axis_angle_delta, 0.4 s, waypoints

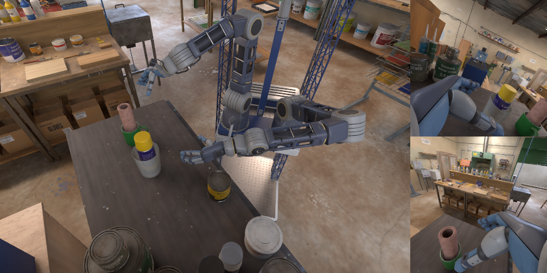R 461 -493 277, 48 -43 -77, -70 -71 -4, 81, tips 12 -8 104, 17 87 105, 3 87 105, -10 87 102. L 654 -241 207, -34 -90 -28, -94 35 -1, 81, tips 13 11 103, 17 -86 105, 3 -90 105, -10 -90 103. Camera 1144 -75 803, -67 -16 -73, -24 97 0

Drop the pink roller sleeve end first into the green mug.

done
